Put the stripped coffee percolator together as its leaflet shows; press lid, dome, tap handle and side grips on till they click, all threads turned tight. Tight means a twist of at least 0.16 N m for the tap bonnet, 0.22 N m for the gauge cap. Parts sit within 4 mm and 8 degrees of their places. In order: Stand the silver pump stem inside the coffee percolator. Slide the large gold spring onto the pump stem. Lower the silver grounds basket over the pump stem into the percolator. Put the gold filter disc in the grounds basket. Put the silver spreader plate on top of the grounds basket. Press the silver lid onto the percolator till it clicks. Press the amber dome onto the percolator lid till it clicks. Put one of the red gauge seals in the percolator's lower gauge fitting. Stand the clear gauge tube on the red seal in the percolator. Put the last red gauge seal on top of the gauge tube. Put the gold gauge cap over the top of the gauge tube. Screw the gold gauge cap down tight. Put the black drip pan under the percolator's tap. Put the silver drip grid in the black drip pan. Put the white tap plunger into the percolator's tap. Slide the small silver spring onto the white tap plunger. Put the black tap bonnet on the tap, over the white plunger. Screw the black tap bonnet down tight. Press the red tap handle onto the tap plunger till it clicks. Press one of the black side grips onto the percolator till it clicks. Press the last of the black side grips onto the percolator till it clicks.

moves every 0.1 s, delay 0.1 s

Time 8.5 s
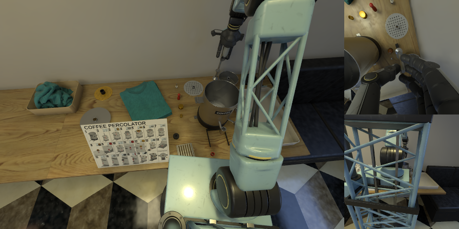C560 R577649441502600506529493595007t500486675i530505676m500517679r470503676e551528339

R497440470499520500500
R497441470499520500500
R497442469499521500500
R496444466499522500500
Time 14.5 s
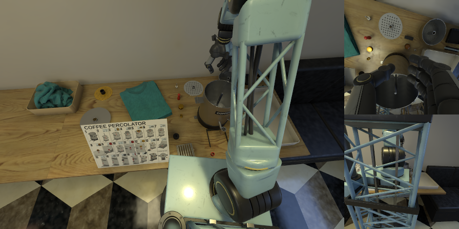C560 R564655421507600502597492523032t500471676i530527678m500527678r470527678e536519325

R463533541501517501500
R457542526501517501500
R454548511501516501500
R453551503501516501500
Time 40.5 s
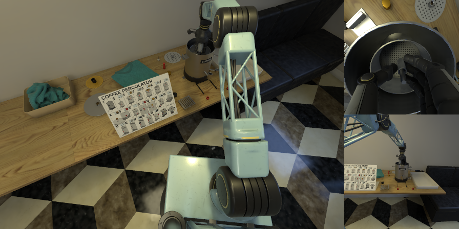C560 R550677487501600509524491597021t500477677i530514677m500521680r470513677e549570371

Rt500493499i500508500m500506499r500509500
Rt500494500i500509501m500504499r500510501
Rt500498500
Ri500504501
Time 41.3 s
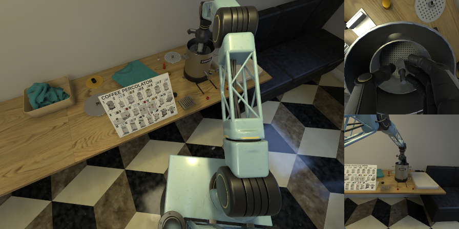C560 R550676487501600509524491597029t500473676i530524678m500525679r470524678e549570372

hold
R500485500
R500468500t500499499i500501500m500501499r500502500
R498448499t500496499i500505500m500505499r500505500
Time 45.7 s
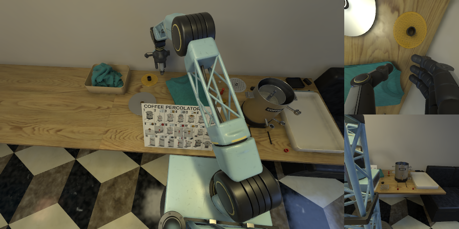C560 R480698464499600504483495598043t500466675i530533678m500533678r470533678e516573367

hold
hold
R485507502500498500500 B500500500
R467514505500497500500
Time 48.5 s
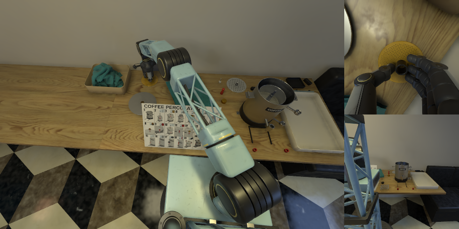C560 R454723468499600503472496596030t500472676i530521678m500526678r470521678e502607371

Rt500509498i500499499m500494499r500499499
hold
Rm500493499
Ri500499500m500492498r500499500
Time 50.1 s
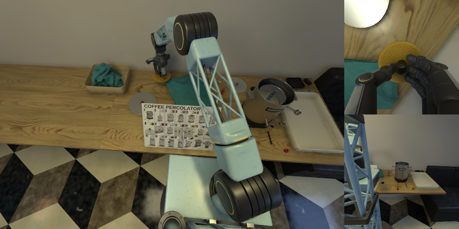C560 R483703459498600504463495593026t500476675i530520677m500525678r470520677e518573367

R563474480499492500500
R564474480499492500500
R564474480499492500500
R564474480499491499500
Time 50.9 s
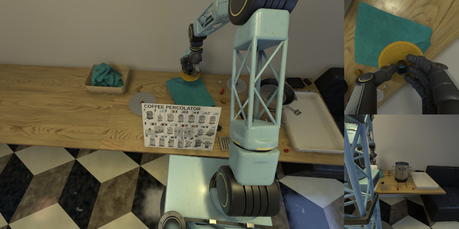C560 R532683444498600504443495582026t500476675i530520677m500525678r470520677e552542353

R563474481499490500500
R563475480499491500500
R563475480499491500500
R563475480499490500500
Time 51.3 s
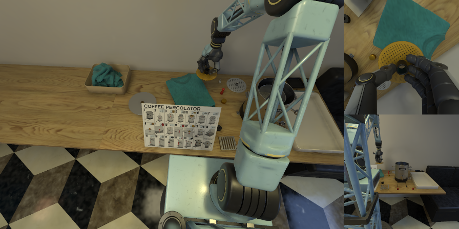C560 R557673436497600504432495573026t500476675i530520677m500525678r470520677e567532343

R563474480499490500500
R563474480499491500500
R563474480500491500500
R563475481500491500500
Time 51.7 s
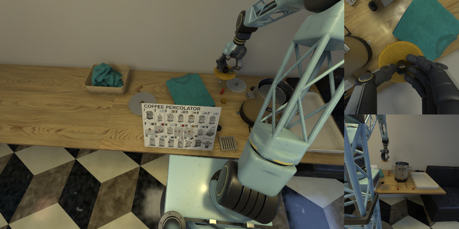C560 R586661427497600503422496562026t500476675i530520677m500525678r470520677e580526332

R563475480499492500500i500499500m500491498r500499500
R563476480499492500500
R564478480500492500500
R566485479500493500500
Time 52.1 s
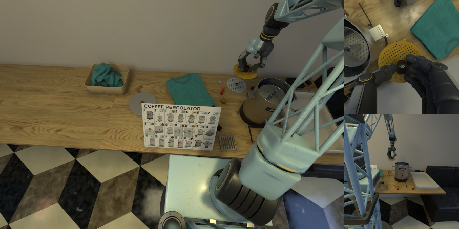C560 R609652419496600502415496553026t500476675i530519677m500525679r470519677e590522322

R568492479500493499500
R567501479500494499500
R566507479500495500500
R557513482499496500500
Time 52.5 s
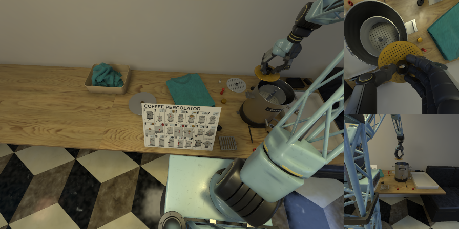C560 R639649410496600502410496543026t500476675i530519677m500525679r470519677e601523316

R541516487499497500500
R521514493500498499500
R507507498
Rm500490497
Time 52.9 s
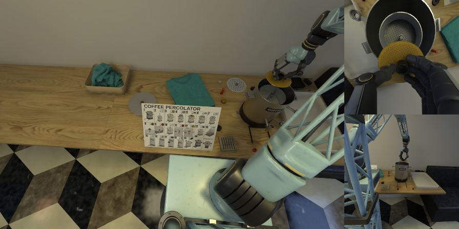C560 R654654405496600502408496540026t500476675i530519677m500525679r470519677e610528315

hold
hold
R496501489
R491502477
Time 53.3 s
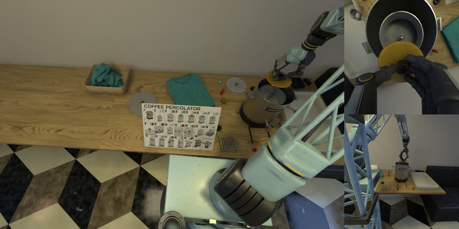C560 R654655405496600502408496540026t500476675i530519677m500525679r470519677e610528315

R487502467501500501500
R485501464
R487502468501500501500
R490503476500500501500
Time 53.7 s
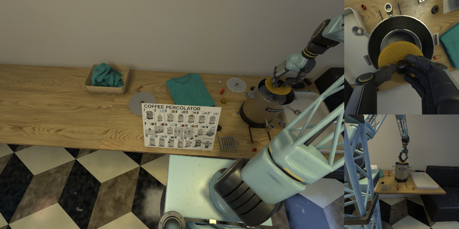C560 R649656392496600503408495540026t500476675i530519677m500525679r470519677e607522308

R495509487
R499517496
R500522500
R500523501
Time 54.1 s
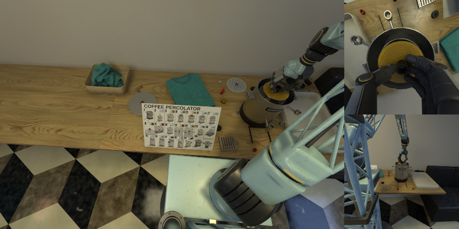C560 R647661387495600503408494540026t500476675i530519677m500525679r470519677e606520305

R500523500
R500523500
R500528500
R500531500
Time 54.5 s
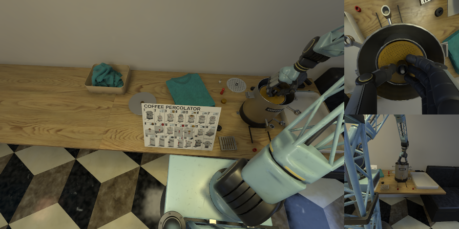C560 R647670387495600502408494540026t500476675i530519677m500525679r470519677e610524309

R499530500
R499524500t500504499m500492498
R499513499t500501500m500497499
Rt500499500m500501500
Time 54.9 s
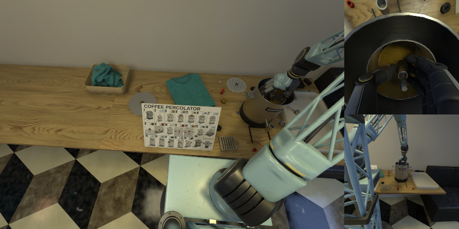C560 R647682387495600502408494540026t500475675i530519677m500525679r470519677e614529314

Ri500501500r500501500
R500500500t500499500i500502500m500501500r500502500
Rm500501500
R500500500t500497500i500504500m500503500r500504500
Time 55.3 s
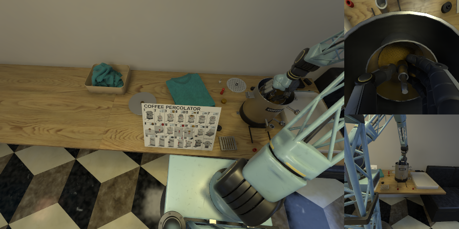C560 R647682387495600503408494540030t500474676i530520677m500527679r470520677e614530314

Rt500495500i500507501m500504500r500507501
Ri500507501m500502500r500507501
Rm500500499r500506501
Ri500503500
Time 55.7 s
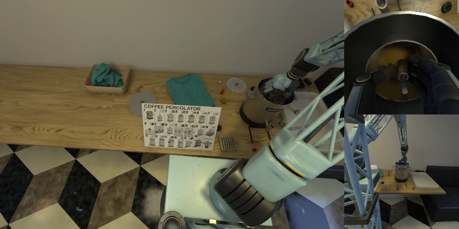C560 R647682387495600503408494540037t500470676i530526678m500530679r470526678e614530314

Ri500502500
hold
hold
R500484500
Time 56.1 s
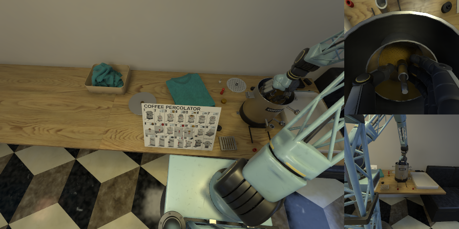C560 R647682387495600503408494540037t500469676i530529678m500529678r470528678e614530314

R500466500
R500447500
R498441503
R495446520
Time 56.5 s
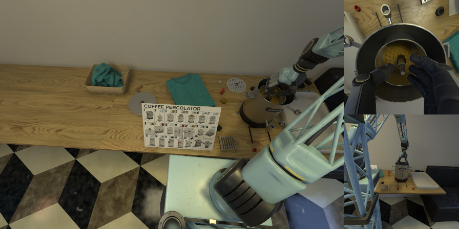C560 R647670387495600503408495540037t500469676i530529678m500529678r470528678e610524309

R490457540
R485472558
R482485568
R482505569
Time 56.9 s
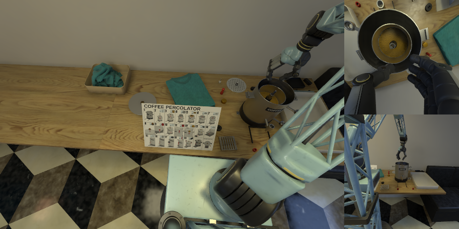C560 R644651401495600503408494540037t500469676i530529678m500529678r470528678e605522310

R483524565500500499500
R486545554500500499500
R488557544
R491565536
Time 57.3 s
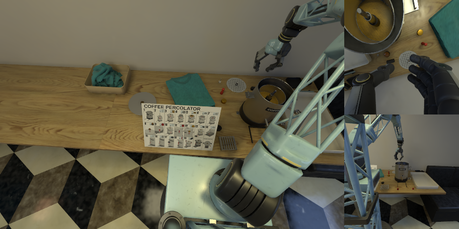C560 R637659427495600502408495540037t500469676i530529678m500529678r470528678e606535329

R491567534501500499500
R490568533
R490568534
R492568533501500499500
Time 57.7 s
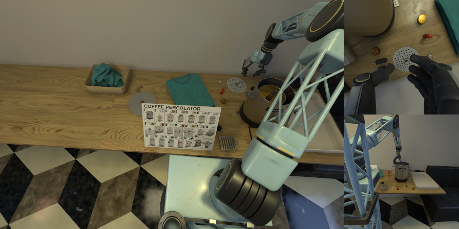C560 R633688443496600501408496540037t500469676i530529678m500529678r470528678e609554346

R492565531
R493555523
R496542514501500499500
R499524506
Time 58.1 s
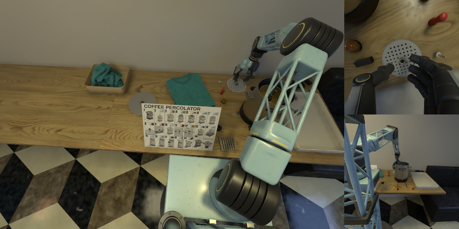C560 R630712454496600501408496540037t500469676i530529678m500529678r470528678e609576360

hold
hold
hold
hold
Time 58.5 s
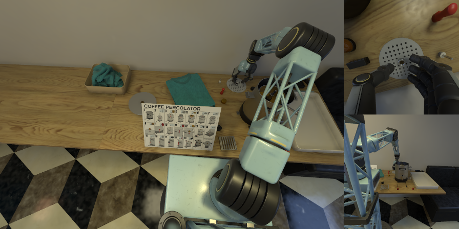C560 R630716455497600501408496540037t500469676i530529678m500529678r470528678e609580362

R500511501
R500521501t500502500i500499500m500498500r500498500
R500527501t500505500i500496500m500495500r500496500
R500522501r500496500
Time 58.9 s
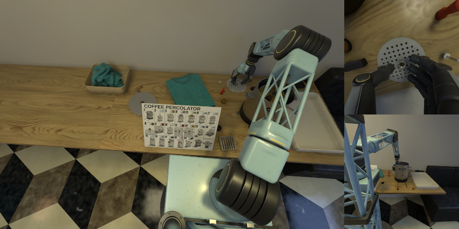C560 R630720455497600502408496540036t500469676i530529678m500529678r470528678e609583363

R500512500t500501500i500499500m500499500r500499500
Rt500504499i500498500m500498500r500497500
Rt500507498i500497499m500497499r500496499
Rt500508498i500495499m500495499r500495499
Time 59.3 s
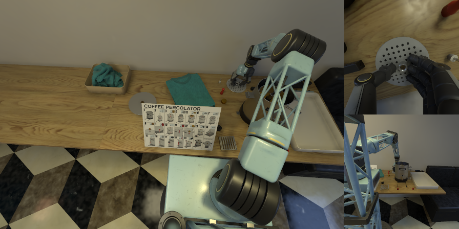C560 R630725455497600502408497540028t500474675i530526678m500525678r470525678e609587365

Rt500508498
Rm500495499r500497499
Rt500505499i500498500m500495499r500497499
Ri500498499
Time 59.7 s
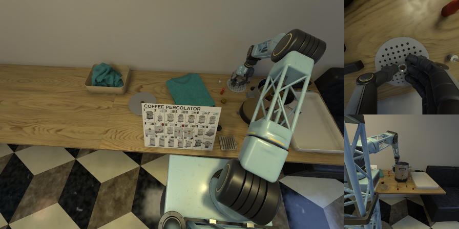C560 R630725455497600502408497540019t500480673i530521677m500523677r470520677e609587365

Ri500498500m500495499
Ri500498500
Rr500499500
R499495500t500504499
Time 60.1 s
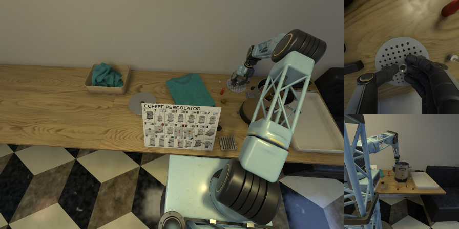C560 R630725455497600502408497540019t500481673i530519677m500523677r470518676e609587365

R499481499m500494499r500499500
R504462497r500499500
R512445491t500504499i500499500
R520437487r500499500
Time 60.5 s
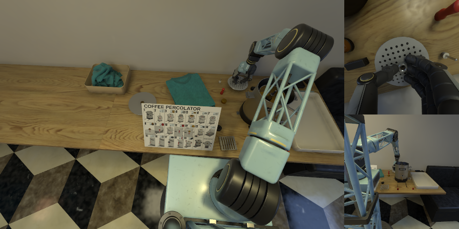C560 R631715454497600502408496540018t500481674i530519677m500523678r470517676e609581362

R524435485m500493498
R524436484t500505499i500499500r500499500
R524436484
R525436484r500499500
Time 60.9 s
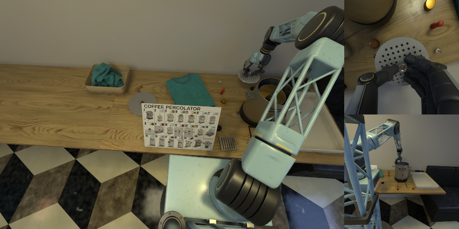C560 R640690448497600502408496540018t500481674i530518677m500523678r470516676e611565352

R525435485i500499500m500492498
R525436482r500499500
R523438479
R521448467t500505498
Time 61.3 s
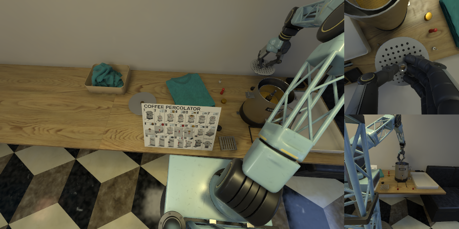C560 R650664441497600502408496540018t500482674i530517677m500523678r470515676e613552342

R516464453r500499500
R510483440
R504499435
R500510443
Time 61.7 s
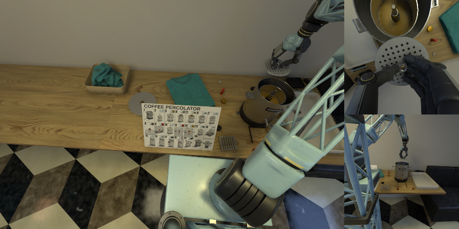C560 R656651421497600502408497540018t500482674i530517677m500523678r470515676e612537327

R499516460
R500514478
R500509492
hold
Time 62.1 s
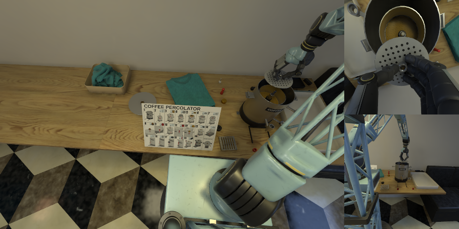C560 R656657407497600502408496540018t500482674i530516677m500523678r470514676e612529316

hold
R496500489
R491500476
R486500464500500501500
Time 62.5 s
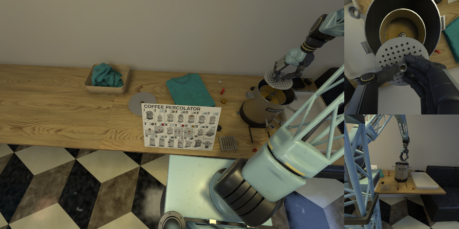C560 R655657404497600501408497540018t500482674i530516677m500523678r470514676e611529316

R483500461
R486501466
R489501475499500501500
R494504486
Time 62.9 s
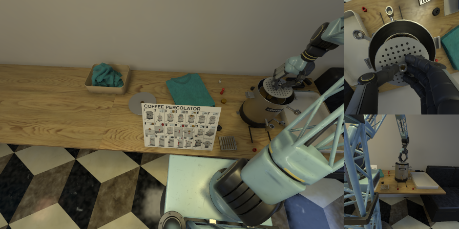C560 R649657391496600502408496540018t500482674i530516677m500523678r470514676e607521307

R498508495
R501510500
R500510500
R500511500
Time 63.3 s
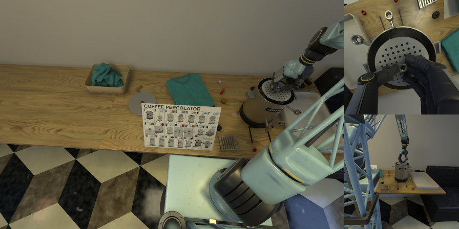C560 R648661388495600501408495540018t500482674i530516677m500523678r470514676e607521306

R500513499
R500516500
R500517500t500504499m500494498
R499512500t500501500m500498500
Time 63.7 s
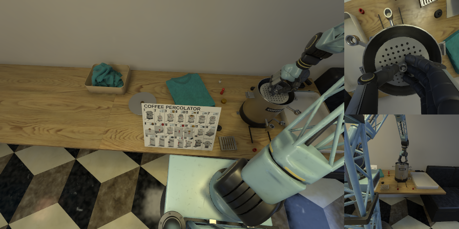C560 R648666388495600501408495540018t500482674i530516677m500523678r470514676e609523308

Rt500499500m500501500
Ri500501500r500501500
Rt500499500i500502500m500501500r500502500
Rt500499500
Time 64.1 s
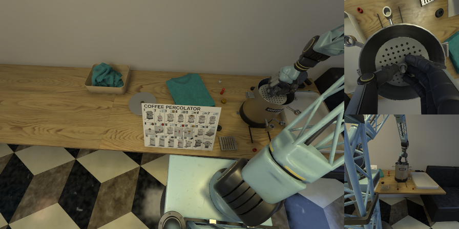C560 R648669387495600501408495540021t500480674i530517677m500524679r470515676e610524309

Rt500497500i500504500m500503500r500504500
Rt500496500i500504500m500504500r500504500
Rt500496500i500505500r500505500
Rt500495501i500504501m500500499r500506501
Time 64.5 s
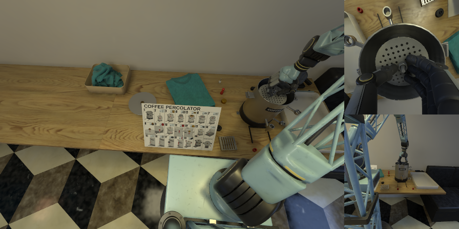C560 R648668387495600501408495540025t500478674i530520677m500527679r470518676e610524309

Rt500496501i500504501r500506501
Rt500496501r500504501
Rm500499500r500503501
hold
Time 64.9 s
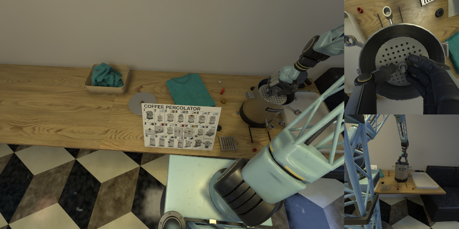C560 R648668387495600501408495540030t500474675i530525677m500527678r470524677e610524309

hold
R500484500t500495500i500505500m500503500r500504500
R497469500t500492500i500508500m500507500r500508500
R481460503501502500500t500489500i500511500m500510500r500511500
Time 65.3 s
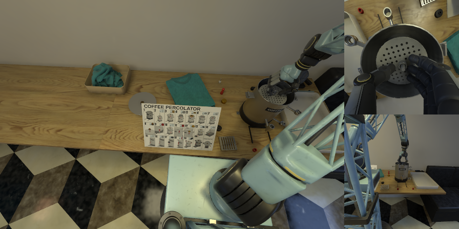C560 R648665387496600501408495540034t500471676i530527678m500527678r470527678e609524308

R462464506500504500500t500488500i500512500m500511500r500512500
R444473510499506500500t500488500i500512500m500512500r500512500
R434484512499507499500t500488500i500512500m500512500r500511500
R430496513499508499500t500488500i500512500m500512500r500511500
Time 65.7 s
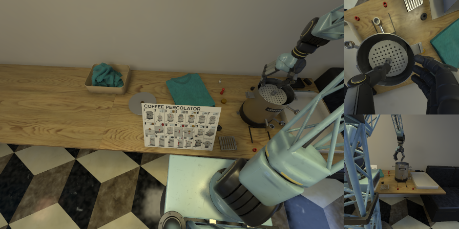C560 R631652390496600501411496545059t500458676i530541678m500540678r470541678e598516304

R430503513500508500500t500487500i500512500m500512500r500512500
R431512512500509500500t500487500i500512500m500512500r500512500
R433518512500509500500t500490500m500509500r500509500
R433523512499510500500
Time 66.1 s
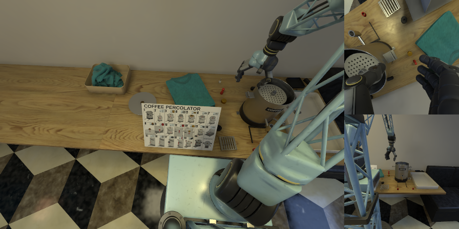C560 R603654395498600502417497556088t500444676i530555678m500555678r470555678e585512306

R434524512499511500500
R434524511500511500500
R434523511500511500500r500501500
R434523512500511500500
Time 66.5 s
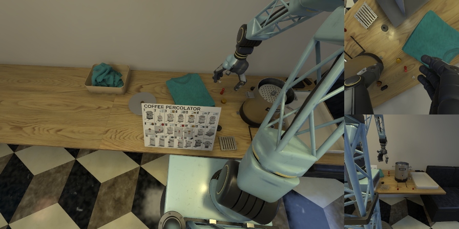C560 R576664400498600501427498568095t500440676i530558678m500558678r470558678e576514315

R435523512500511499500
R435523512500511499500
R435524511500512500500
R435524512500512500500
